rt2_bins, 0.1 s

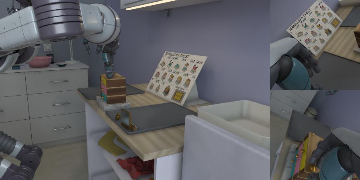R 584 -3 189, 5 3 -100, 6 100 3, 21, tips 21 37 153, 33 79 155, 9 79 154. L 501 411 270, 5 -1 -100, -97 23 -5, 28, tips 22 -34 153, 34 -83 155, 9 -82 154. Base. Camera 529 -1208 388, 15 96 -23, 99 -15 0

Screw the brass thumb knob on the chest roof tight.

0 128 128 128 128 128 159 209 128 128 128 128 128 128 128 128 128 128 128 128 128 128 128 194 128 128 128 128 128 128 128 128 128 128 128 128
